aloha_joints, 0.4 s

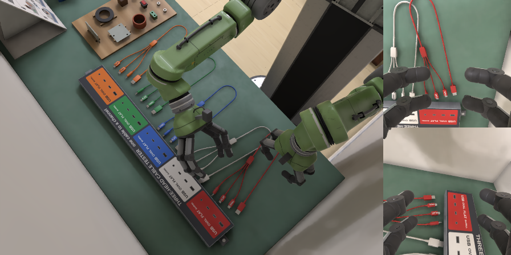R joints 11 -23 71 41 92 -97 16, 542 -62 158, 32 83 -45, 94 -22 26, 79, tips 18 -47 147, 18 47 147, -18 47 147, -18 -47 147. L joints -19 -20 64 74 105 164 21, 433 76 160, 0 0 -100, 23 97 0, 36, tips 18 26 131, 18 -26 130, -18 -26 131, -18 26 130. Torso joints 767. Base. Camera 782 -5 980, -32 -17 -93, -61 79 6
[-0.330, -0.348, 1.115, 1.299, 1.838, 2.871, 0.366, 0.28, 0.018, 0.026, 0.131, 0.018, -0.026, 0.130, -0.018, -0.026, 0.131, -0.018, 0.026, 0.130, 0.189, -0.405, 1.247, 0.713, 1.608, -1.685, 0.285, 0.62, 0.018, -0.047, 0.147, 0.018, 0.047, 0.147, -0.018, 0.047, 0.147, -0.018, -0.047, 0.147, 0.767, 0.000, 0.000, 0.000]

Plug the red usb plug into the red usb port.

[-0.330, -0.353, 1.128, 1.293, 1.834, 2.875, 0.363, 0.28, 0.018, 0.026, 0.131, 0.018, -0.025, 0.130, -0.018, -0.026, 0.131, -0.018, 0.025, 0.130, 0.189, -0.410, 1.256, 0.713, 1.608, -1.688, 0.289, 0.62, 0.018, -0.047, 0.147, 0.018, 0.048, 0.146, -0.018, 0.048, 0.146, -0.018, -0.048, 0.146, 0.721, 0.000, 0.000, 0.000]
